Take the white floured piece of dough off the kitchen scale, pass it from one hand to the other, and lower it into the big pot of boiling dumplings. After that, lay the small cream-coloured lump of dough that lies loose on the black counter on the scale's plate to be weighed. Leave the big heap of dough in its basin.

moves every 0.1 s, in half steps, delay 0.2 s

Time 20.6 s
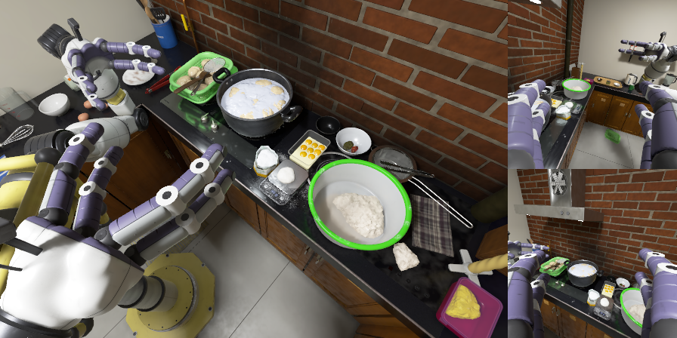C558 R455576306533507594594490467202t529383735i529616735m471616735r471384735e476665175 L397611407584508447449484416201t530617735i529383734m471383734r471617734e328721471

hold
L507504497502500502500t500492500i500509500m500509500r500491500
L525514489508500510500t500488500i500512500m500512500r500488500
L547526481514500519500t500489500i500511500m500511500r500489500
L562536474520500524500t500492500i500511500m500511500r500489500
L572544470523498529500t500494500i500511500m500511500r500489500
L576546469523498529500t500495500i500511500m500511500r500489500
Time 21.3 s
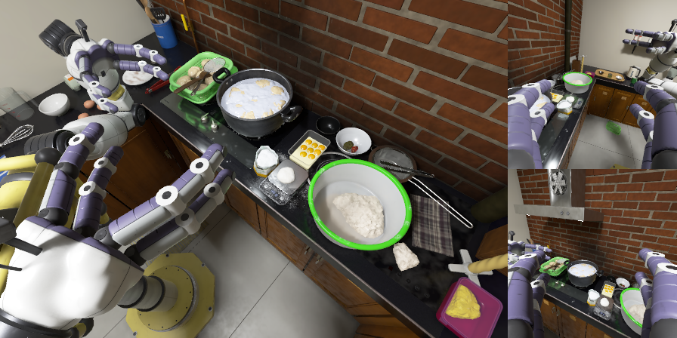C558 R456576306533507594594490467202t529383735i529616735m471616735r471384735e476665175 L404616404582521447449485415182t530604735i529396735m471396735r471604735e325715475

L574542468523498527500t500494500i500511500m500511500r500489500
L573542470521498525500t500493500i500511500m500511500r500489500
L571542472520498522500t500492500i500511500m500511500r500489500
L569542473518498520500t500491500i500511500m500511500r500489500
L566538477517500518500t500491500i500512500m500512500r500489500
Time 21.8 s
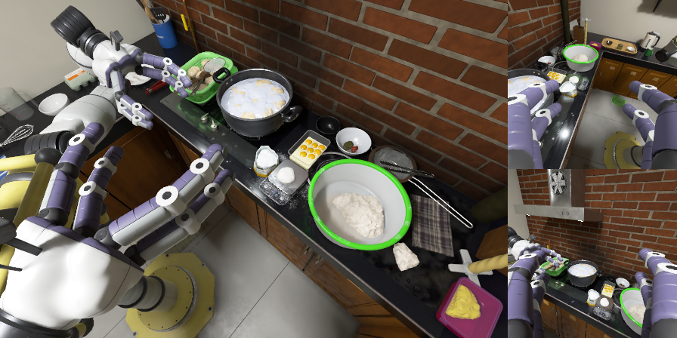C558 R455576306533507594594490467202t529383735i529616735m471616735r471384735e476665175 L424629396572552455453490413153t530593735i529414735m471414735r471586735e319683489

L562536478515500515500t500491500i500512500m500512500r500488500
L564538478515500515500t500491500i500512500m500512500r500488500
L564538478513500515500t500491500i500512500m500512500r500488500
L563538480514502513500t500490500i500512500m500512500r500488500
L563538480512502513500t500490500i500512500m500512500r500488500
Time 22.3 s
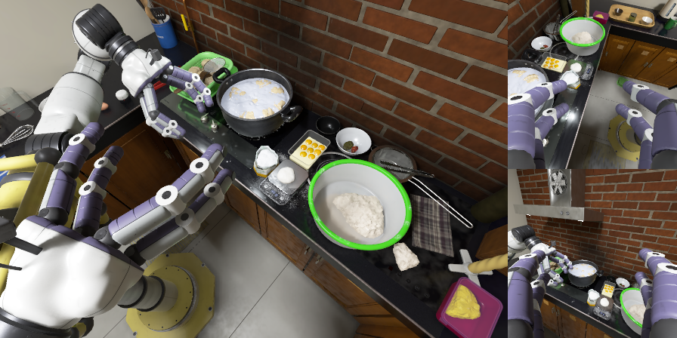C558 R455576306533507594594490467202t529383735i529616735m471616735r471384735e476665175 L442641390559572464453494412120t530578735i529433735m471433735r471568735e320643494

L565538481512502513500t500490500i500505500m500505500r500495500
L569540481514502513500t500489500i500504500m500504500r500495500e560380465
L571542480514502513500t500488500
L578546479512504513500t500499499i500505499m500505499r500496499
L586550477512504513500t500493499i500514498m500514498r500486498
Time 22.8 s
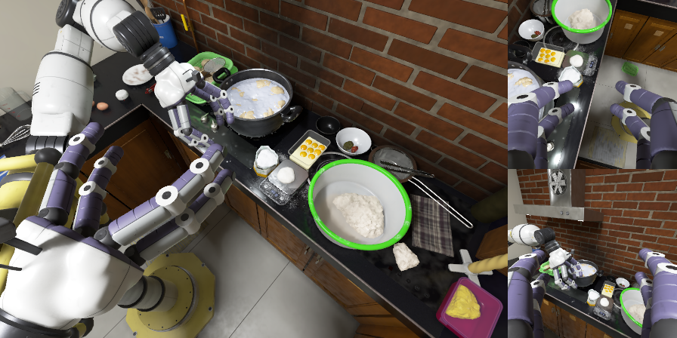C558 R455576306533507594594490467202t529383735i529616735m471616735r471384735e476665175 L459653385545585472451498413091t530561735i529445735m471445735r471555735e332603487

L592556478513504515500t500497500i500503500m500503500r500497500
L592558478514506513500t500490499i500507499m500507499r500492499e620440433
L594558478512506513500t500499500i500493501m500493501r500508501e622460433
L594558480512506511500r500507501e620474431
L596558481510506510500i500493501m500493501
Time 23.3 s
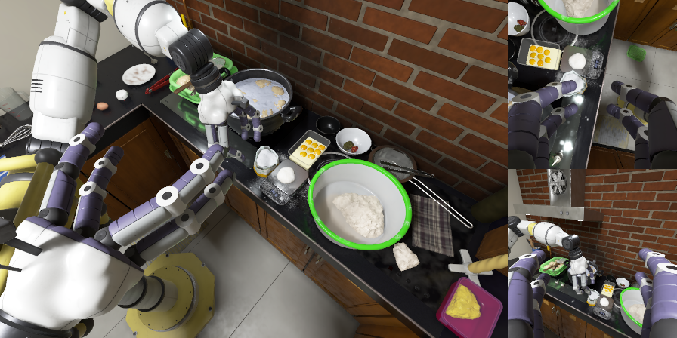C558 R456576306534507594594490467202t529383735i529616735m471616735r471384735e476664175 L482668380528594481446499416072t529551734i529454734m471454734r471546734e362578470

L594558480511508508500
L589554484509508508500
L579548485507506506500
L568542487505504503500e574528460
L555534491506504501500e559530471
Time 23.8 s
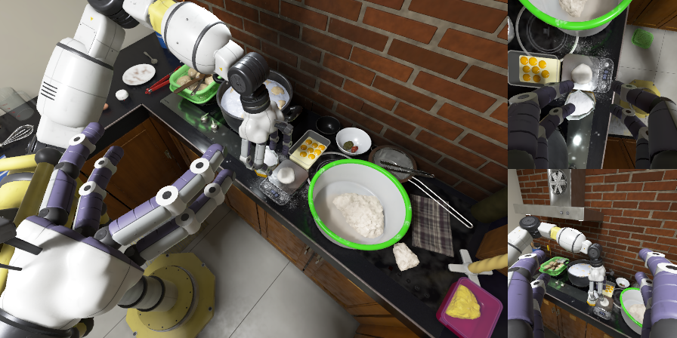C558 R456577306534507594594490467202t529383735i529616735m471616735r471384735e476664175 L508685375513598488440499420081t530553734i529447735m471447735r471553735e399577447

L542526492504502501500e544520474
L524512495502500498500e519508486
hold
L500498500
hold
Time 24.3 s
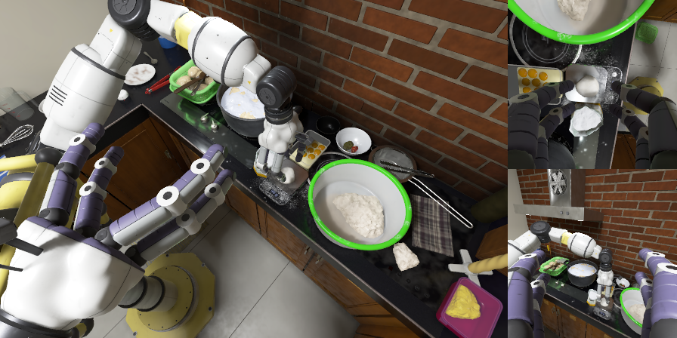C558 R456577306533507594594490467202t529383735i529616735m471616735r471384735e476665175 L517691374509599491438499421081t530553734i529447735m471447735r471553735e410582441

hold
hold
hold
L506522501504500503500i500501500m500501500r500498500e516520499
L510546502505500505500t500496500i500506499m500506499r500493499e533542499
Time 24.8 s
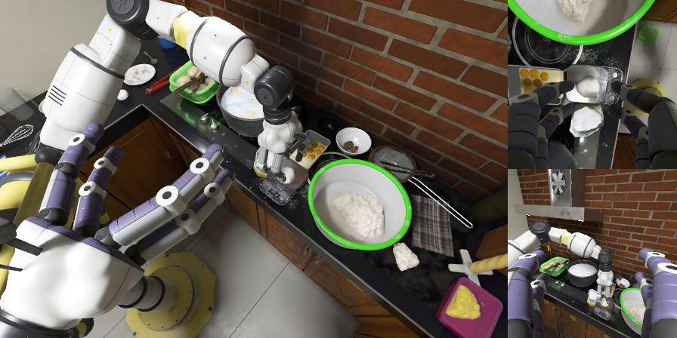C558 R455576306533507594594490468202t529383735i529616735m471616735r471384735e476665175 L517691374511599491438500421081t530553734i529447735m471447735r471553735e409582442

L512560500505500507500t500497500i500502500m500502500r500498500e539556500
L510556500505500507500t500496500i500506499m500506499r500494499e536558501
L506550499505500505500t500500501i500499500m500499500r500502500e533552501
L506544499504500503500t500501500e522542504
L504540499t500501500e516534503
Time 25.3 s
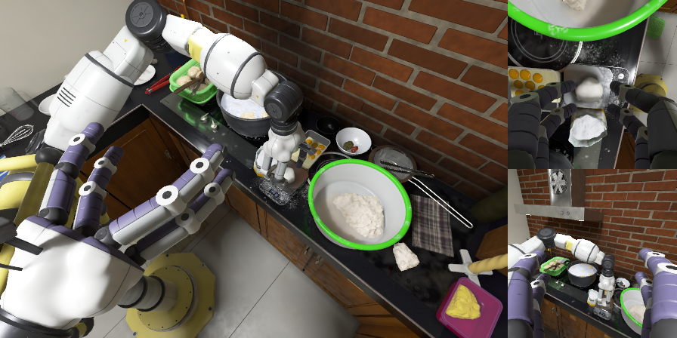C558 R455576306533507594594490467202t529383735i529616735m471616735r471384735e476665175 L519703374505600496438500421072t530550734i529452734m471452734r471548734e417593441

L502534498502500500500e511530504
L500526500
L500518500500500500500
L500510500
Lm500500501r500500501
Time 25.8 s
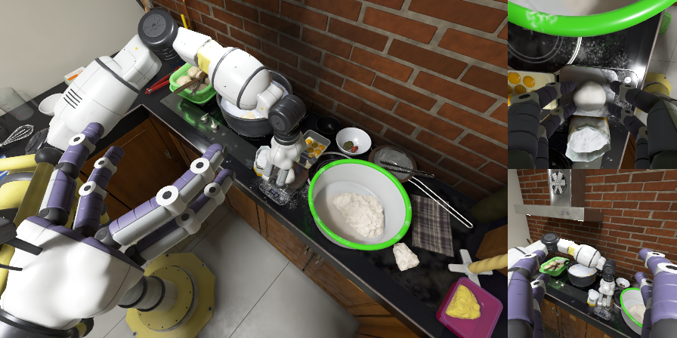C558 R456576306533507594594490467202t529383735i529616735m471616735r471384735e476665175 L519712374503600497438500421075t530551734i529450734m471450734r471551734e422602442

Lm500500501
hold
R502502502500500502500t500506500i500494500m500494500r500506500 L500508500t500494500i500505501m500505501r500495501
R509514506504498511500t500512500i500488500m500488500r500512500 L500504500t500488500i500511500m500512500r500488500
R518528512508496520500t500511500i500489500m500489500r500511500 L502500500t500488500i500512500r500488500
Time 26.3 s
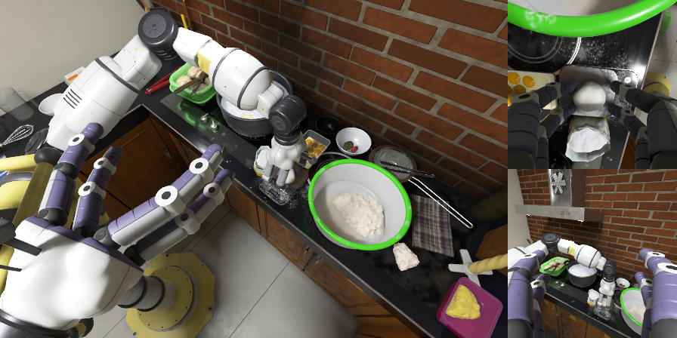C558 R455576306533507594594490467202t529384735i529616735m471616735r471384735e476665175 L519712374503600498438500421075t529550735i529450734m471449734r471550734e422602441

R527542516511494527500t500508500i500489500m500489500r500511500 L502498502t500488500i500512500m500513500r500488500
R529548518512492531500t500506500i500489500m500489500r500511500 Lt500488500i500512500m500512500r500488500
R527550520512492533500t500505500i500489500m500489500r500511500 Lt500488500i500512500m500512500r500488500
R529550520513492535500t500506500i500490500m500490500r500510500e474590525 L500500498t500494500i500512500m500514500r500487500
R531552521513492535500t500507500i500489500m500489500r500511500e470592529 Lt500494500i500506500m500507499r500493499
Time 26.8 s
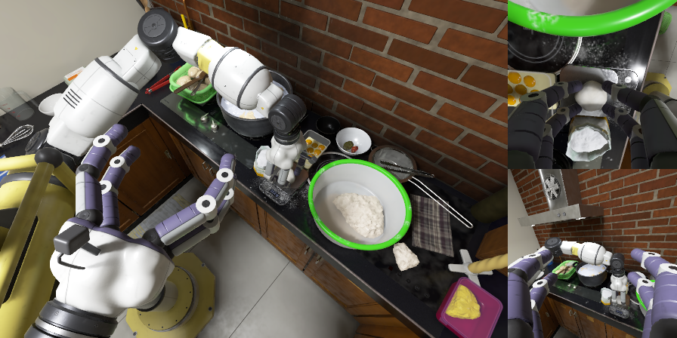C558 R461586310527507596595515473171t529400735i529596735m471596735r471404735e473679178 L519712374503600497438500421038t530531735i529467735m471464735r471534735e422601442

R531552521512492533500t500508500i500489500m500489500r500511500e467588524 Li500507500m500502499r500497499
R531552519512494533500t500508500i500489500m500489500r500511500 Lt500495498i500506498m500508497r500493497
R529552518511494535500t500509500i500489500m500489500r500511500 Lt500495498i500508497m500511497r500490497
R527552520513494535500t500509500i500489500m500489500r500511500 Lt500495498
R529552520513494535500t500509500i500496500m500496500r500504500
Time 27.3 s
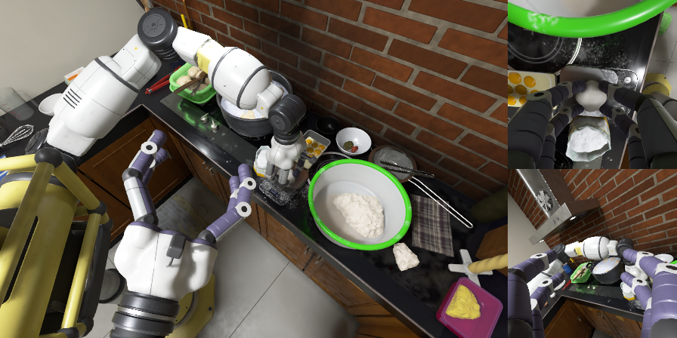C558 R468600316517503598586548483142t529412735i529580735m471580735r471420735e465703184 L520711374504600497438500421026t530525735i529474735m471469735r471529735e422601442

R529552520512492533500t500509500i500496500m500496500r500504500
R529552520512492533500t500510500i500496500m500496500r500504500e453568529
R531552521511494535500t500498500i500499500m500499500r500501500
R529550520512494533500t500500499i500494500m500494500r500506500
R529552520512494533500t500503500i500498500m500498500r500502500
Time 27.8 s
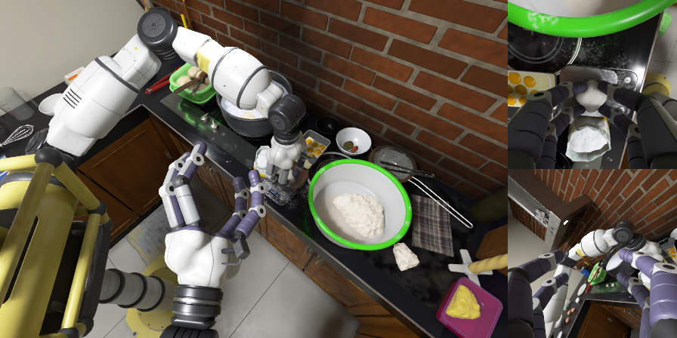C558 R476614321509496599566575497118t529427735i529570735m471570735r471430735e453723191 L520712374504600497438500421022t530524734i529475734m471473735r471526734e422601442

R529554520511494535500t500505500
R526552522511494535500t500505500
R529552520511494535500t500502500i500497500m500497500r500503500e447548532
R529552520511494535500t500503499i500495499m500495499r500505499e444546535
R529552520512494533500t500501500i500501500m500501500r500499500
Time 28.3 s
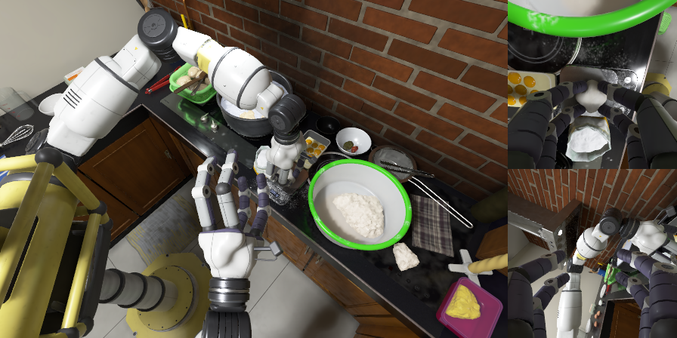C558 R483627327505487599537592510112t529430735i529568735m471568735r471432735e439738197 L520711374504600497438500421021t530523734i529476734m471474734r471525734e422601442

R526554522511494535500t500501500
R527554520511494535500i500504500m500504500
R527550520511494535500 Li500504499
R527552520512494533500
R525546519510496531500e457524532
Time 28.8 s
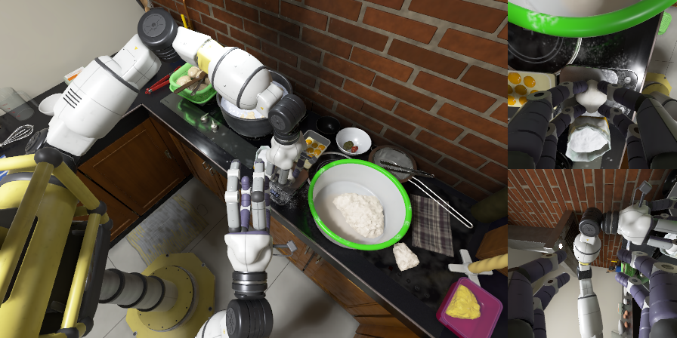C558 R491641332504477597504597523111t529431734i529568735m471568735r471432735e425749206 L520711374504600497438500421021t530523734i529476734m471474734r471524734e422601442

R523544517509496528500e463520529
R518534514508496522500e471514523
R514528511505498517500e479510514
R507512507502500511500e488504508
R502504502
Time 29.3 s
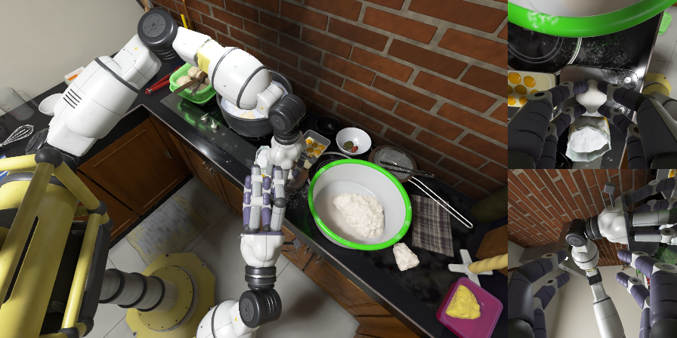C558 R497652337505469595477592532112t529431734i529569735m471569735r471432735e414755213 L520711374504600497438500421020t530523734i529477734m471475734r471524734e422601442

hold
R500502498498500500500
hold
hold
hold
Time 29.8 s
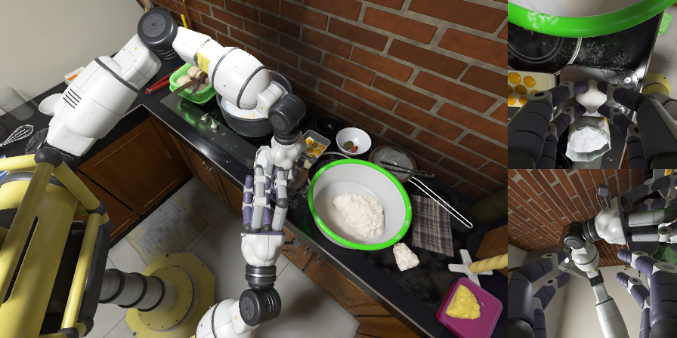C558 R497653337506469595474591532112t529431734i529569735m471569735r471432735e413755214 L520712374504600497438500421019t530522734i529477734m471475734r471524734e422601442

L500484500
L498466500498500498500e487494512
L498444500495500495500i500503499
L496432501495500495500
L492418498491502492500
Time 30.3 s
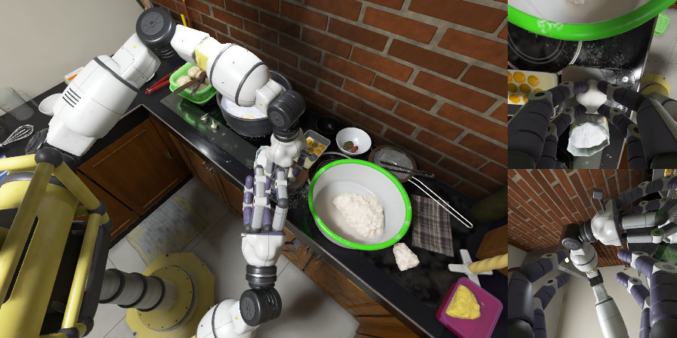C558 R497653337506469595474591532112t529431734i529569735m471569735r471432735e413755214 L519707374505600496438500421019t530522734i529478734m471476734r471523734e421600443

L487408493488502487500e449476539
R498498502 L476410495483504482500e435490558
L469418494476506477500e420500573
R500500502 L463432490472506476500i500503499e407496575
L459444490472508476500e406500569
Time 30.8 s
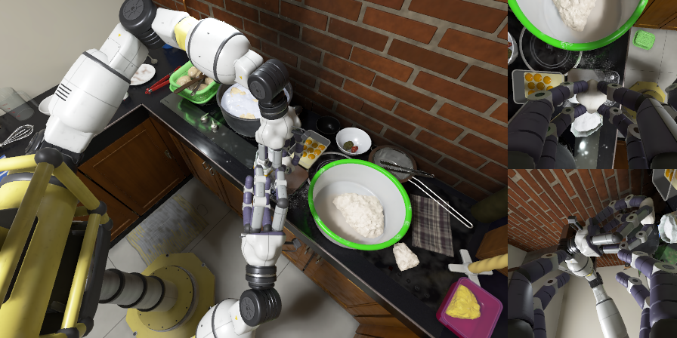C558 R497653337506469595474591531112t529431734i529569735m471569735r471432735e413755214 L515681372521596483436500423019t530522734i529478734m471476734r471523734e403594456

L462450488472508476500e408504563
L462452488472508478500m500504499e412518562
L462450488472508478500
L462450488472510476500
L461452490472510476500t500498499r500496499
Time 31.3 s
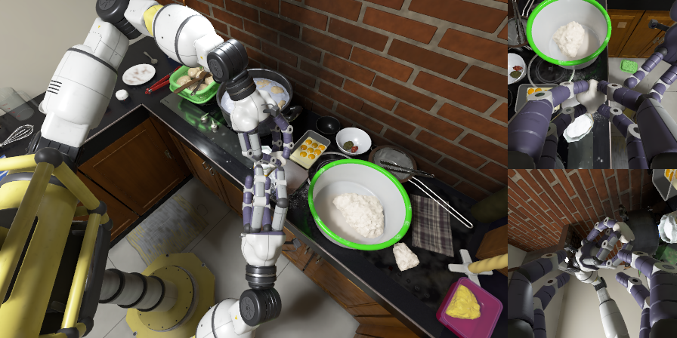C558 R497653337506469595474591531112t529431734i529569735m471569735r471432735e413755214 L507668368538584462431498427018t530522734i529478734m471476734r471523734e383594470

L462454488470510476500
L462454488470508476500
L464454488472508476500t500498500
L468458487474510478500e439552530
L472464488475508481500e449544522
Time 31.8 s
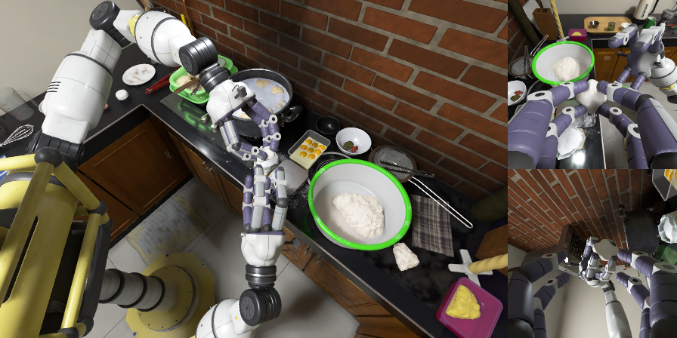C558 R497653337506469595474591531112t529431734i529569735m471569735r471432735e413755214 L497653363553561441426499433018t530522733i529478734m471477734r471523734e362609485

L477470491481506484500t500498499i500503499m500504499
L481476494486506487500r500496499
L490486498491504494500
L498498500494502499500
Li500503499
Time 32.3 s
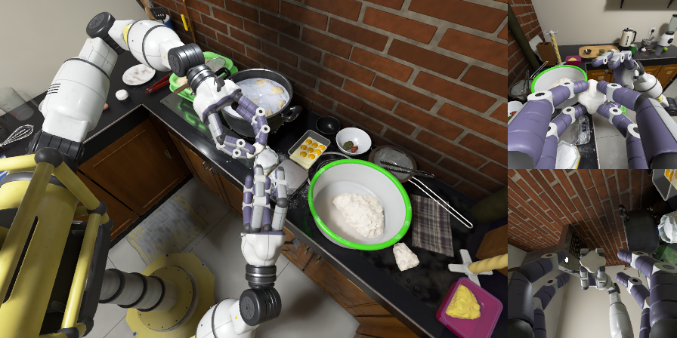C558 R497653337506469595474591531112t529431734i529569735m471569735r471432735e413755214 L490643360558542430423501437017t530521734i529478734m471477734r471522734e349620490

Lt500498500
hold
hold
hold
Lr500497500
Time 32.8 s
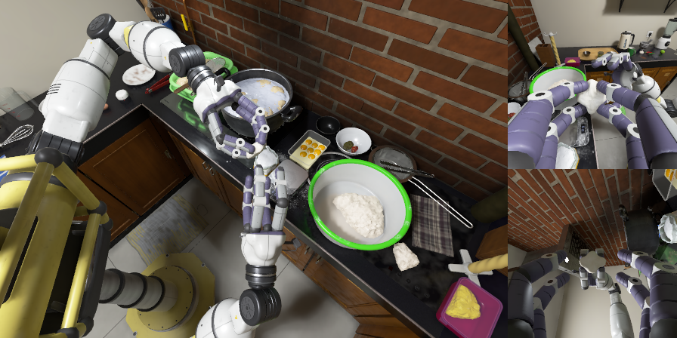C558 R497653337506469595474591532112t529431734i529569735m471569735r471432735e413755214 L490643360557541429422500437016t530521734i529479734m471477734r471522734e348622491

R501498506t500505500i500495500m500495500r500505500 Lt500499500i500502500m500502500r500498500
R503490527 Li500501500m500501500r500499500
R505484548t500505500i500495500m500495500
R505484554i500496500m500496500r500504500 Lt500499500i500501500
R505486548t500501500i500499500m500499500r500501500e509484537 Lm500501500r500499500
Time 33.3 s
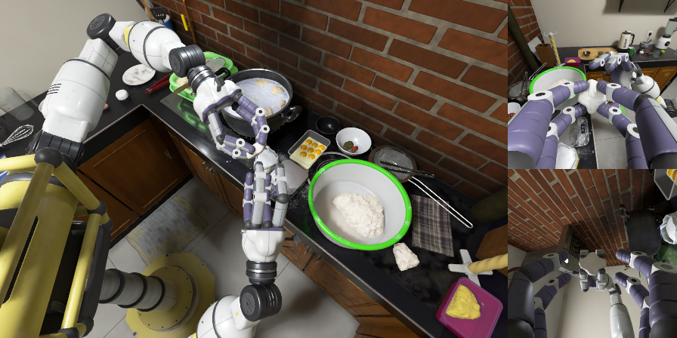C558 R498651343505469595474591531102t529436734i529564735m471564735r471436735e415753217 L491643360557541429422500437017t530521734i529478734m471477734r471522734e349622491

R504488540
R503488535 Li500501500
R503490527
R502494519
R502498509
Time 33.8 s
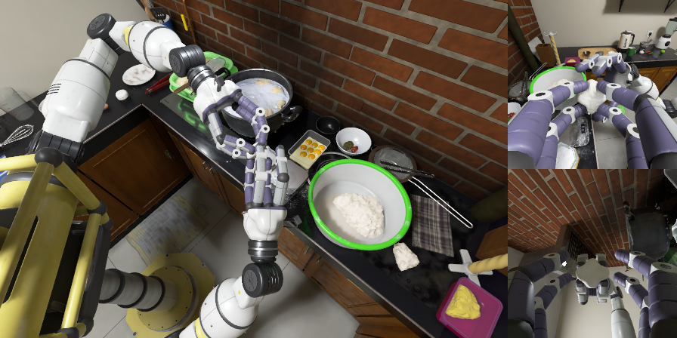C558 R499648353505469595474591532100t529437735i529563735m471563735r471438735e417750224 L491643360557541429422500437017t530521735i529478734m471476735r471523735e349622491

hold
R500500500
hold
hold
Rt500511500i500489500m500489500r500511500
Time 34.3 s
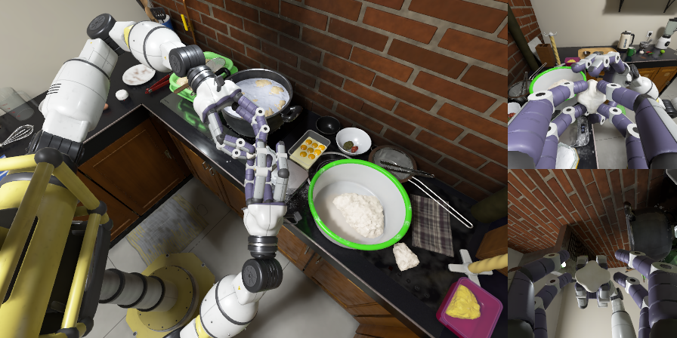C558 R499648355506469595474591531100t529437735i529563735m471563735r471437735e418749226 L490643360557541429422500437017t530521735i529478735m471476735r471523735e348622491

Rt500512500i500488500m500488500r500512500
Rt500512500i500488500m500488500r500512500
Rt500512500i500488500m500488500r500513500
Rt500512500i500488500m500488500r500513500
Rt500512500i500488500m500488500r500513500
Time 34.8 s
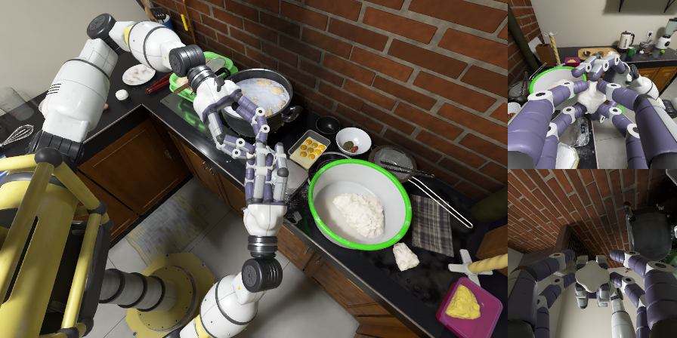C558 R499648355506469595474591531074t529451735i529551735m471551735r471449735e418749226 L491643360557541429422500437017t530521735i529478735m471476735r471523735e348622491

Rt500505500i500488500m500487500r500513499
Rt500505500i500495500m500500499r500503499
Rt500501500i500499500m500497499r500504499
Rt500504499i500497499m500492498r500508498
Rt500502500i500498500m500495499r500506499
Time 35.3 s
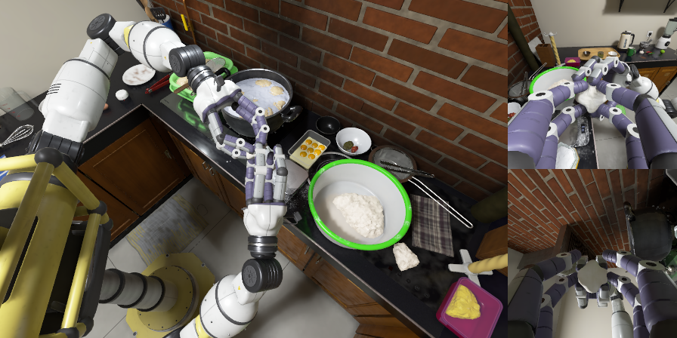C558 R499648355506469595474591531045t529465735i529535735m471546735r471458736e418749226 L490643360557541429422500437017t530521735i529478734m471476735r471523735e348622491

Ri500498500m500499499r500507499
Rr500507499
hold
Rm500499500r500503499
Rt500503499i500496499m500494499r500506498
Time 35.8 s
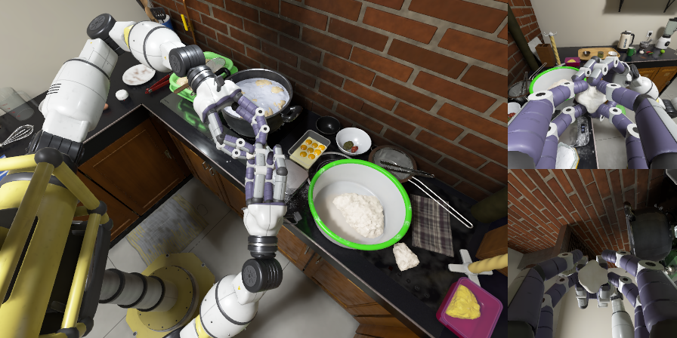C558 R499648355506469595474591532041t529467734i529533734m471546735r471460735e418749226 L490643360557541429422500437017t530521735i529478734m471476735r471523735e348622491

Rt500501500i500499500m500496500r500506499
Rm500487499r500507499
Rt500499501i500502501m500488500
Rt500502500i500498500m500497499r500505499
Rt500504499i500494499m500496498r500508498
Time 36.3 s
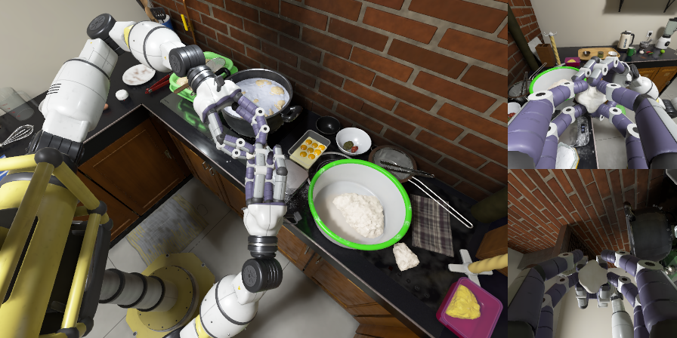C558 R499648355506469595474591532038t529468734i529532734m471542735r471461735e418749226 L490643360557541429422500437017t529521735i529478734m471476735r471523735e348622491

Rt500499500i500501500m500491499r500507499
Rm500488499r500508499
Rm500488499r500509498
Rm500488498r500511498
Rm500488498r500512498
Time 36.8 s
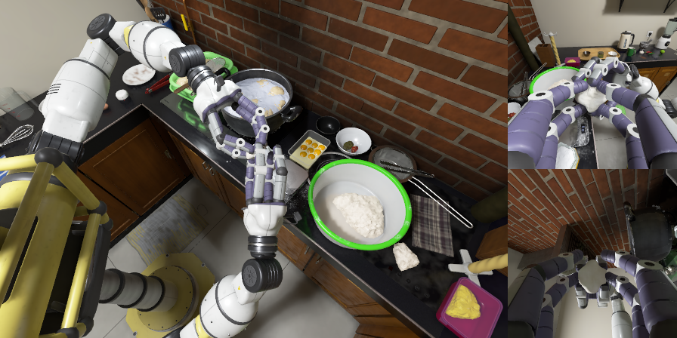C558 R499648355506469595474591531038t529468735i529532734m471539736r471461736e418749226 L490643360557541429422500437017t529521735i529478734m471476735r471523735e348622491

Rm500488498r500513497
Rr500513497
Rm500489497r500514496
Rr500515496
Rr500515496
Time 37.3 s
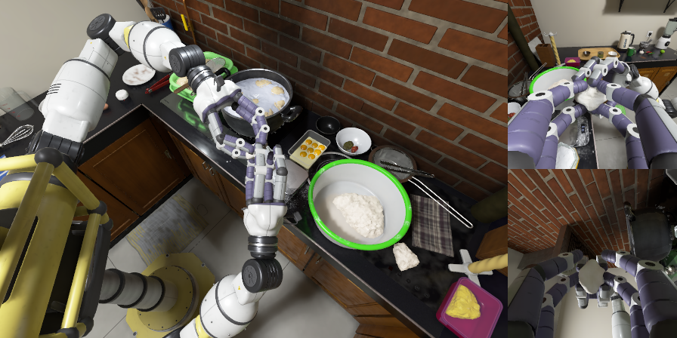C558 R499648355506469595474591532039t529468735i529532734m471534736r471463736e418749226 L490643360557541429422500437018t529521735i529477735m471476735r471523735e348622491

Rm500490497r500515496
Rr500516496
Rm500490497r500516495
Rr500517495
Rm500490497
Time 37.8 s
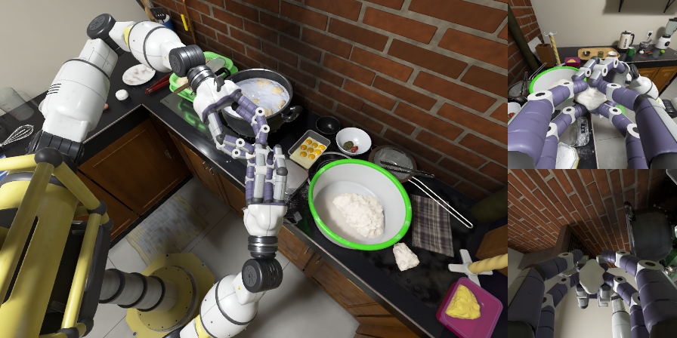C558 R499648355506469595474591532039t529468735i529532734m471533735r471464735e418749226 L490643360557541429422500437019t529521735i529477735m471476735r471523735e348622491

Rr500517495
Rr500517495
Rr500517495
Rr500517495
Rm500491497r500517495
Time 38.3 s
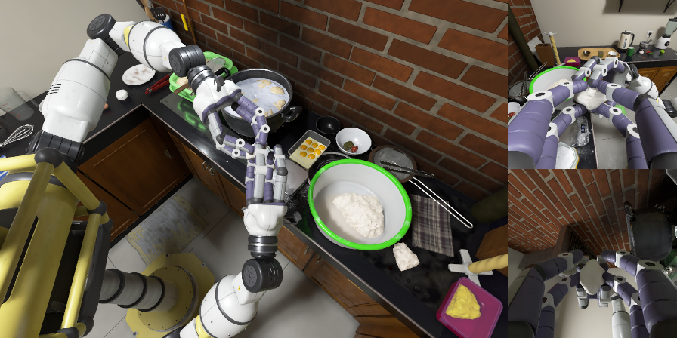C558 R499648355506469595474591532039t529468735i529532734m471533735r471466735e418749226 L490644360557541429422500437019t529522735i529476735m471476735r471523735e348622491

Rr500517494
Rr500517494
Rm500491497
Lt500501500i500501500r500499500
Rr500515496 Lt501501499i500501499
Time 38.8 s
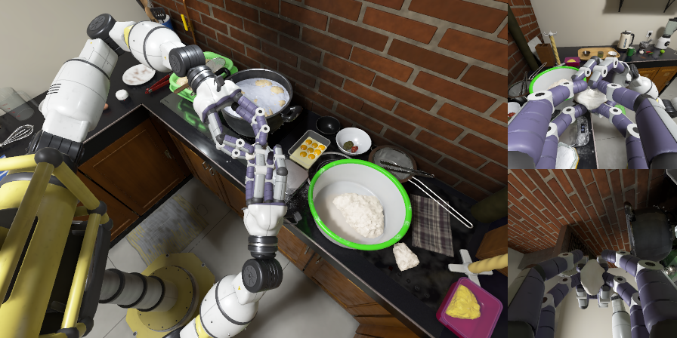C558 R499648355506469595474591532039t529468735i529532734m471532734r471468734e418749226 L490644360557541429422500437020t529522735i529476735m471476735r471523735e348622491

Rt500512500i500488500m500498499r500501500 Lt501512499i500489499m500490499r500511499
Rm500500501r500496502 Lt501520498i500477499m500474499r500526498
Rt500502500i500499500r500498502 L500500500t500535498i500467500m500459498r500542497
Rt500500499i500498499m500491499r500508500 Lt500525500m500468499r500528499
Rt500503500i500496500m500494499r500505500 Lt500512501i500487500m500488500r500511501
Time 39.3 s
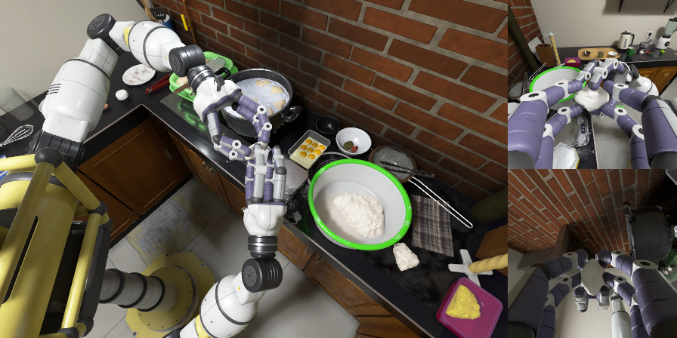C558 R499648355506469595474591531019t529478735i529523735m471534735r471468734e418749226 L490643360557541429422500437053t530540734i529461734m471459734r471541734e348622491

Rt500505500i500495500m500496499r500506499 Lm500502501r500498501
Rt500499500i500499500m500496499r500503499 Lm500505501r500497501
Rt500501499i500497499m500492498r500508498 Lt500499500
Rt500501500i500499500m500498499r500506499
Rr500502499
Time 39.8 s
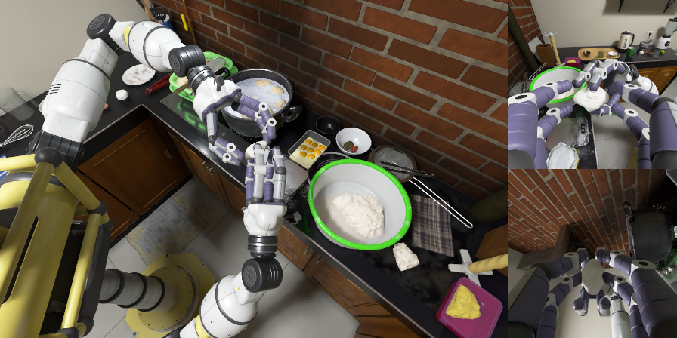C558 R499648355506469595474591531017t529478734i529521734m471533735r471471735e418749226 L490643360557541429422500437090t530559734i529443734m471441734r471559734e348622491

Ri500497499m500494498r500505498
Rt500501499m500491498
Rm500492498r500505499
Ri500499500
hold
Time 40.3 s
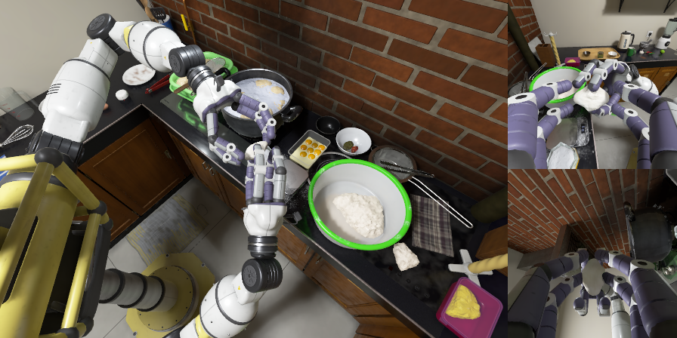C558 R499648355506469595474591531011t529481734i529517733m471532735r471473734e418749226 L490643360557541429422500437089t530558734i529443734m471442734r471558734e348622491

hold
hold
hold
hold
hold
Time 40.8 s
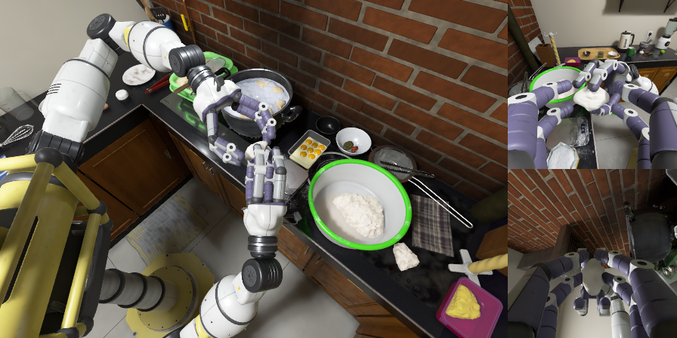C558 R499648355506469595474591531010t529481733i529517733m471532735r471473735e418749226 L490643360557541429422500437089t530558734i529443734m471442734r471558734e348622491

hold
hold
hold
hold
hold
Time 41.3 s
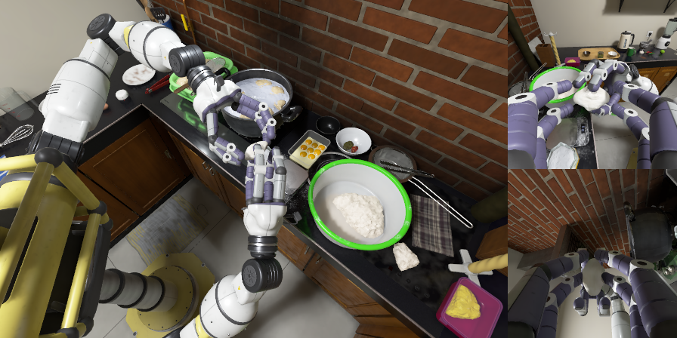C558 R499648355506469595474591531010t529481733i529517733m471531735r471474735e418749226 L490643360557541429422500437089t530558734i529443734m471442734r471558734e348622491

hold
hold
hold
hold
hold
